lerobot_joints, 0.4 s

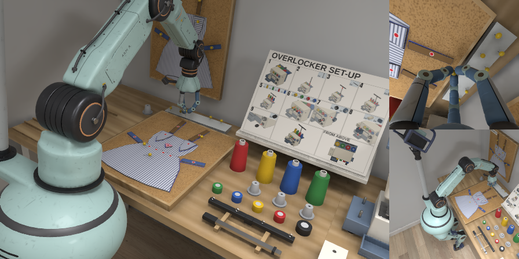R joints -3 40 82 -1 49 5, 563 32 54, 0 0 -100, 100 -3 0, 6, tips 0 -10 146, 9 5 146, -11 6 146. Torso joints 262. Base. Camera -525 -574 668, 78 40 -49, 50 -86 9
{"j1.pos": -3.1, "j2.pos": 40.2, "j3.pos": 82.0, "j4.pos": -0.6, "j5.pos": 49.1, "j6.pos": 5.0, "grip.pos": 4, "thumb_x.pos": 0.0, "thumb_y.pos": -10.5, "thumb_z.pos": 146.0, "index_x.pos": 9.2, "index_y.pos": 5.0, "index_z.pos": 146.2, "middle_x.pos": -10.6, "middle_y.pos": 6.1, "middle_z.pos": 146.0, "t1.pos": 262.0, "forward.pos": 0.0, "left.pos": 0.0, "turn_left.pos": 0.0}

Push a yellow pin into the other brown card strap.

{"j1.pos": -3.4, "j2.pos": 32.7, "j3.pos": 97.7, "j4.pos": -1.9, "j5.pos": 40.3, "j6.pos": 6.3, "grip.pos": 0, "thumb_x.pos": 0.0, "thumb_y.pos": -4.0, "thumb_z.pos": 142.3, "index_x.pos": -0.1, "index_y.pos": 0.0, "index_z.pos": 140.7, "middle_x.pos": -0.7, "middle_y.pos": 1.8, "middle_z.pos": 141.0, "t1.pos": 261.9, "forward.pos": 0.1, "left.pos": 0.0, "turn_left.pos": 0.0}
